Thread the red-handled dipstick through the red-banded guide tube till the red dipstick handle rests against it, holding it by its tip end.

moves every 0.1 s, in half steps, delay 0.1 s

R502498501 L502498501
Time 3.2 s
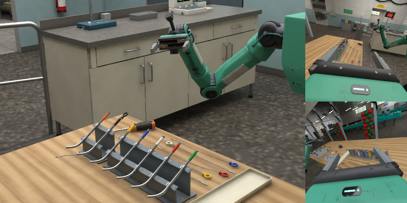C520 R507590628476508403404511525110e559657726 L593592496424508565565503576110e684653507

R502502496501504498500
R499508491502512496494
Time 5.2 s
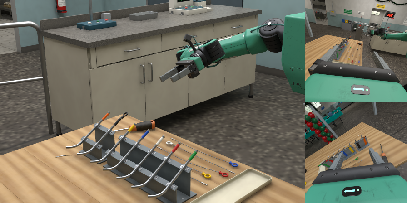C520 R504613608418536455462525589076e533623721 L593592496424508565565503576110e684653507

R501526483506528487500e468476423
R503530477506532487495e473504410
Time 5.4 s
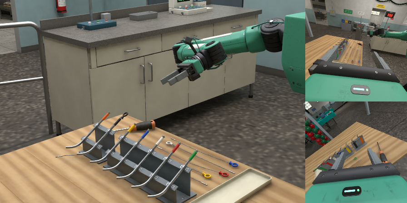C520 R503616607416540464472525593072e528614717 L593592496424508565565503576110e684653507

R504532476506534487500e478504404
R504532476507534488495e481498407 L502498501
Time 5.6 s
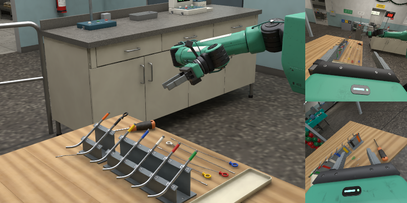C520 R504619604414544475485524596067e525614708 L593592496424508565565503576110e684653507

R505530478507534488500e485490409 L501498503
R505530478506534485496e489482410
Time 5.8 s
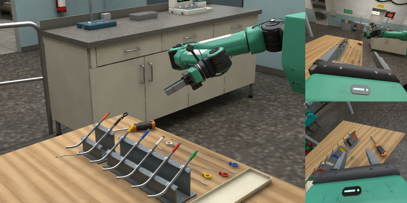C520 R504623602414549488498521598062e523614698 L593592496424508565565503576110e684653507

R507530475506534485500e484442417
R507530475506534487495e484398417
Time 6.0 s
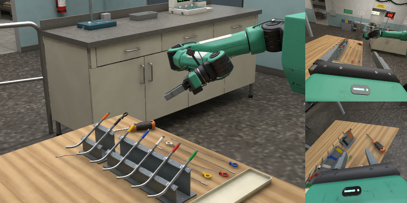C520 R504627599416554500512519597058e522612689 L593592496424508565565503576110e684653507

R508528477506534487500e489390424
R506528481506534487496e501412422 Le497500501
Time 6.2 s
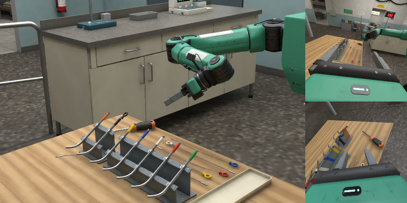C520 R505630596418557512525516595053e520602680 L593592496424508565565503576110e684653507

R507530479504534486500e508438421 Le496500500
R508530477504536486495e514456421
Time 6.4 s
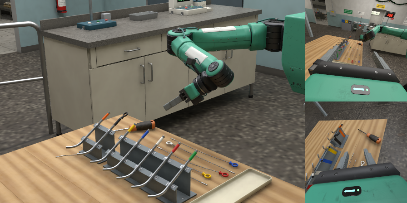C520 R505633594423560524538512592049e520592672 L593592496424507565565503576110e684653507

R508530477506534485500e516474427
R508532477506534487496e519482430
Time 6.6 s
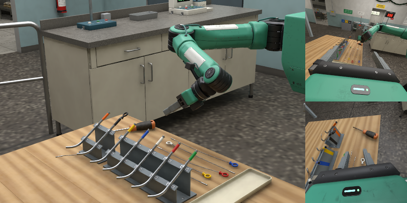C520 R506636591430563535551509586044e521587663 L593592496424507565565503576110e684653507

R501544477504532486500e521494431
R491556476503530488500e524498430
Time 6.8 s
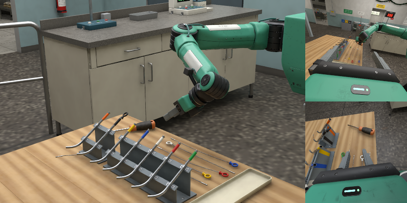C520 R506641588438565544561504579040e523585656 L593592496424507565565503576110e683653507

R479570482503520493500e524496440
R469574491e518500458
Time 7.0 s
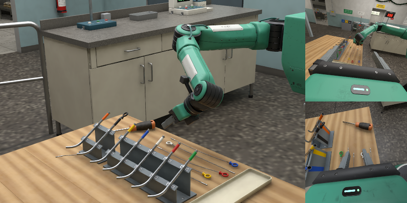C520 R505648586446566552570500572040e525584648 L593592496424508565565503576110e684653507

R470560498e510510476
R478542501
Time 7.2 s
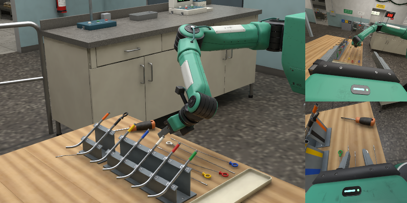C520 R501656585447566553571499571040e527584643 L593592496424507565565503576110e684653507

R488524502
R496510500
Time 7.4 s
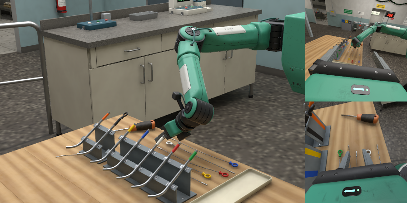C520 R499660585447567553570500571040e528585642 L593592496424508565565503576110e684653507

hold
hold
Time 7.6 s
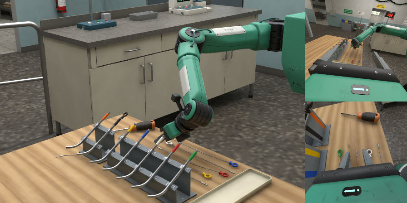C520 R499660584447567553570500571040e528587642 L593592496424507565565503576110e684653507

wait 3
R500498504 L501498503
hold
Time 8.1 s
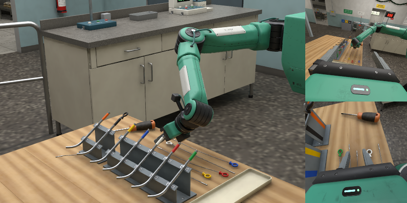C520 R499660584447567552570500571040e528587642 L593592496424507565565503576110e684653507

R500496504
hold
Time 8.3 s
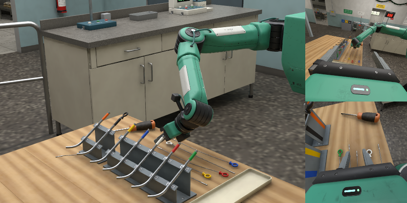C520 R499660585447567552570500571040e528586642 L594592496424507565565503576110e684653507

hold
hold
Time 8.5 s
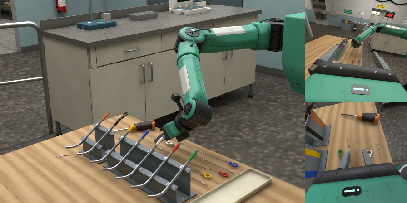C520 R499660585447567552570500571040e528586642 L594592496424507565565503576110e684653507

R501500503500500500492
R500504504
R500510504500500500483
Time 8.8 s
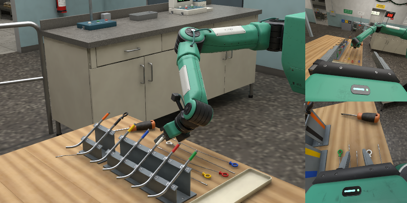C520 R499660585447567552570500571032e528586642 L594592496424507565565503576110e684653507

R500510504
R501510503498500499491
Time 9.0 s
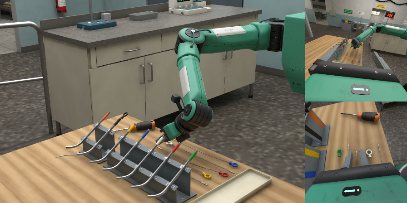C520 R499661585447567553570500571023e528587642 L594592496424507565565503576110e684653507

R499510502
R498510504500500500500
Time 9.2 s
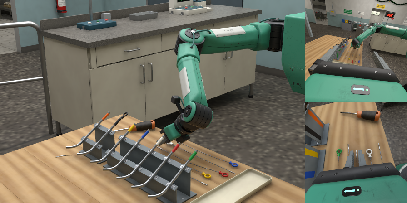C520 R499663585447567552570500571014e528588642 L594592496424507565565503576110e684653507

R498510504
R500510504
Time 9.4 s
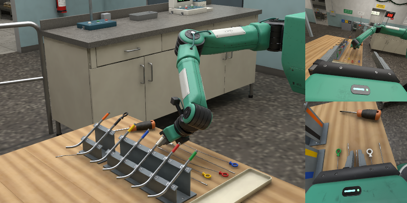C520 R498664585447567552570500571014e528588642 L594592496424507565565503576110e684653507

R498510504
R498510504
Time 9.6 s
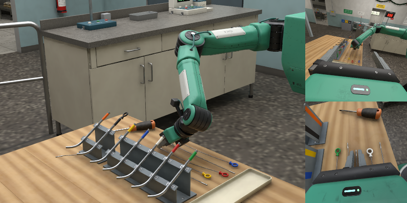C520 R498665585447567552570500571014e528589642 L594592496424507565565503576110e684653507

R498510504
R498508504
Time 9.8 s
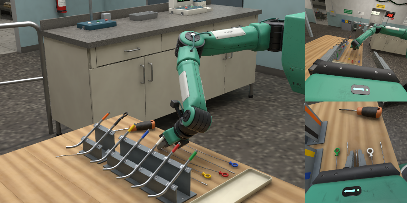C520 R498666585447567552570500571014e528590642 L594592496424507565565503576110e684653507

R498508506
R501498503
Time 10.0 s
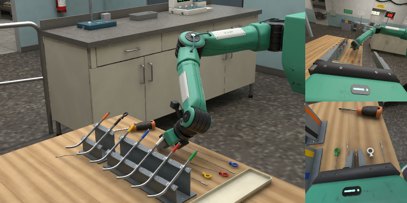C520 R498667585447567552570500571014e528590641 L594592496424507565565503576110e684653507

hold
hold
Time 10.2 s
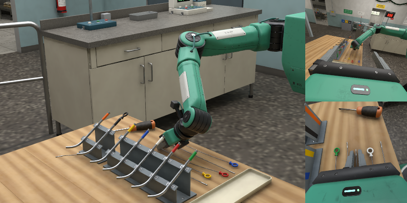C520 R498667585447567552570500571014e528591641 L594592496424507565565503576110e684653507

hold
hold
hold
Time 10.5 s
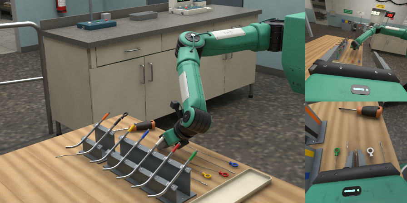C520 R498667585447567552570500571014e528590642 L594592496424507565565503576110e684653507

R499498502500500500486
hold
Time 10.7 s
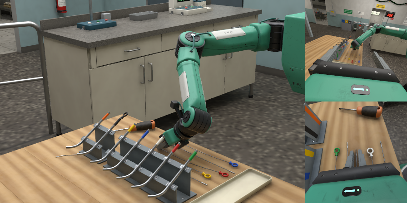C520 R498667585447567552570500571012e528590642 L594592496424507565565503576110e684653507

hold
hold
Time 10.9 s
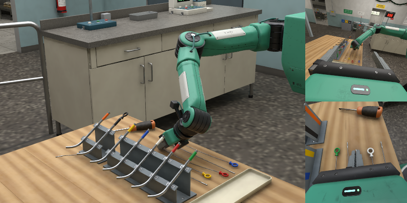C520 R498667585447567552570500571003e528590641 L594592496424507565565503576110e684653507

hold
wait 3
R504476500495498496500
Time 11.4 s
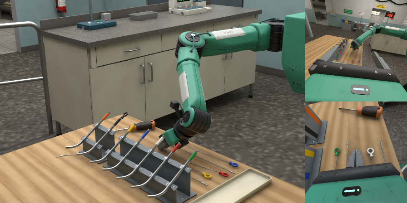C520 R498667585447567552570500571003e528590641 L594592496424507565565503576110e684653507

R509452493492496492500
R512426488490492487500
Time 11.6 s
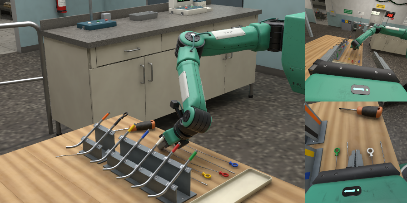C520 R498665585448568551570500572003e528589642 L593592496424507565565503576110e684653507

R516412483487490484500
R517398481486490483500
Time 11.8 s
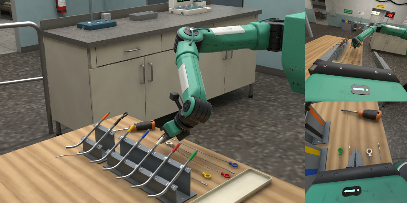C520 R499658583449572548568499574003e527585645 L594592496424507565565503576110e684653507

R519396480486490481500
R519396480485490480500
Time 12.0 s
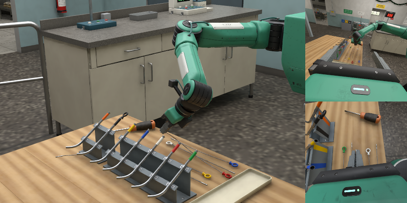C520 R501647581452577541565499576003e526579649 L594592496424507565565503576110e684653507

R519394480485488480500
R520396478486484481500
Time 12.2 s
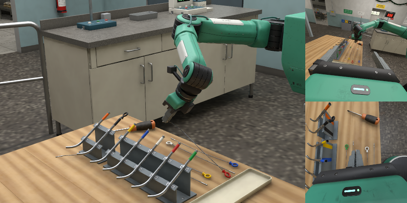C520 R503636578457583535561499579003e525574651 L594592496424507565565503576110e684653507

R523400473486480481500
R521420467489474484500
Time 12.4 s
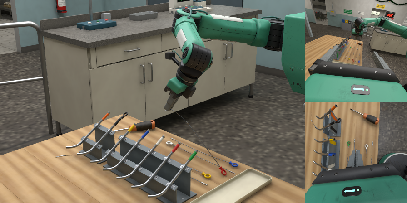C520 R505625576461588528557499582003e525569654 L593592496424507565565503576110e684653507

R520442465492468488500
R517468466495464491500
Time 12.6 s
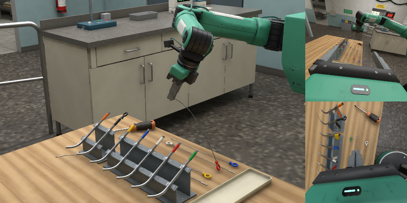C520 R508616572464591521549499587003e526565655 L594592496424507565565503576110e684653507

R514486467498462495500
R512496468500462496500e506496487
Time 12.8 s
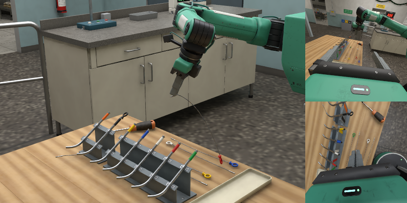C520 R510612568465593514536499593003e527564654 L594592496424507565565503576110e684653507

R513498469499462497500
R514498467499462497500
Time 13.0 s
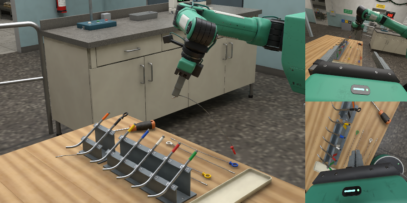C520 R511612564465593509523499597003e527564653 L593592496424507565565503576110e684653507

R515500470501462498500
R513500469499462497500
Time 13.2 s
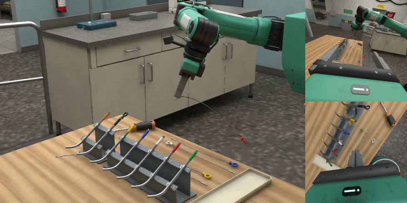C520 R512612561465594504508499600003e527564652 L594592496424507565565503576110e684653507

R513500469499460497500
R513498469499460497500
